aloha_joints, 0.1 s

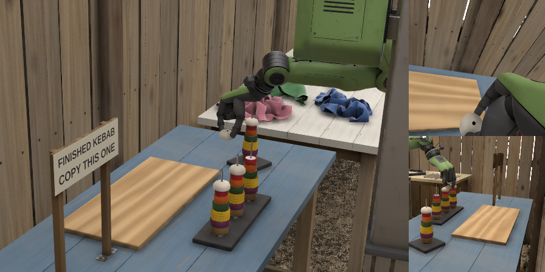R joints -31 32 129 -64 63, 341 -282 193, 13 15 -98, 83 -56 3, 18, tips 15 23 124, 15 68 125, 7 45 63, -11 43 56. Torso joints 925. Base. Camera -91 1356 802, 27 -90 -35, -95 -30 3
[-0.535, 0.551, 2.258, -1.110, 1.093, 0.19, 0.015, 0.023, 0.124, 0.015, 0.068, 0.125, 0.007, 0.045, 0.063, -0.011, 0.043, 0.056, 0.925, 0.000, 0.000, 0.000]

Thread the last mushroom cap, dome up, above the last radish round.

[-0.384, 0.476, 2.076, -1.090, 1.041, 0.03, 0.015, 0.031, 0.123, 0.016, 0.061, 0.123, 0.007, 0.044, 0.063, -0.011, 0.043, 0.056, 0.925, 0.000, 0.000, 0.000]
